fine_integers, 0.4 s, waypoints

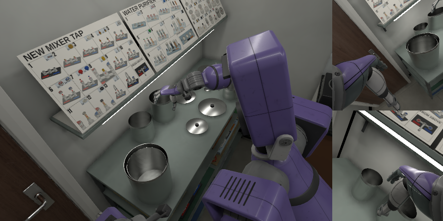R 617 -125 206, 29 10 -95, 90 30 31, 82, tips 15 -2 124, 21 95 126, 4 96 125, -12 96 122. L 304 408 302, 0 0 -100, -100 0 0, 96, tips 15 12 123, 21 -106 124, 4 -106 125, -13 -107 122. Base. Camera 65 436 847, 53 -54 -65, -78 -62 -11
61694,-12486,20586,17238,23790,3751,8234,1472,-177,12446,2085,9541,12575,430,9572,12539,-1212,9603,12171,30404,40811,30161,22205,-22218,29,9600,1501,1201,12307,2111,-10568,12423,395,-10621,12530,-1256,-10690,12155,0,0,0

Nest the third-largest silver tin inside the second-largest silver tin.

73008,-21797,19878,19132,20735,4500,8216,1475,-183,12442,2081,9549,12575,429,9570,12473,-1215,9586,12172,30412,40840,30136,22206,-22216,14,9600,1501,1201,12307,2111,-10568,12423,395,-10622,12529,-1256,-10690,12154,-8,-2,1
